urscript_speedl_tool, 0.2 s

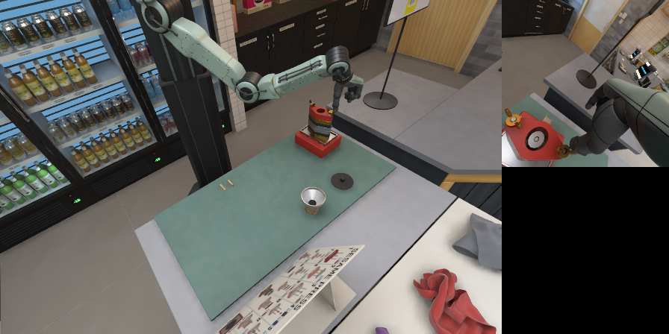R 329 608 914, 0 100 0, 76 0 65, 47, tips 21 11 149, 19 103 150, 8 52 90, -13 48 79. Base. Camera 1685, -7 72 69, 100 10 0

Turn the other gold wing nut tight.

speedl(in_tool([-0.017, -0.069, 0.002, -0.01, -0.01, -0.07]), a=5)
rq_move(146)
set_thumb([0.000, 0.000, 0.000])
set_index([0.000, 0.000, 0.000])
set_middle([0.000, 0.000, 0.000])
set_ring([0.000, 0.000, 0.000])
set_base([0.000, 0.000, 0.00])
